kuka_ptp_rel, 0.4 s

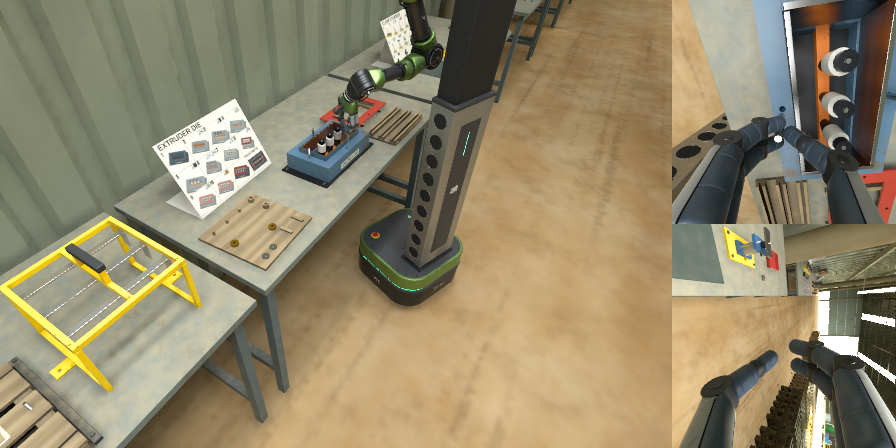R joints 67 -5 135 0 -100 1, 262 -662 1245, 35 -87 -34, 13 -32 94, 12, tips 0 -15 146, 12 14 147, -12 14 146. L joints 92 -38 131 40 -88 95, 146 368 1010, 0 0 -100, 99 12 0, 0, tips 0 8 146, 12 -7 147, -12 -7 147. Torso joints 833. Base. Camera -980 1297 1846, 58 -45 -68, -61 -79 1

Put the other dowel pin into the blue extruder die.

L: PTP_REL {A1 -0.40, A2 0.78, A3 -3.24, A4 0.05, A5 2.14, A6 -1.27}
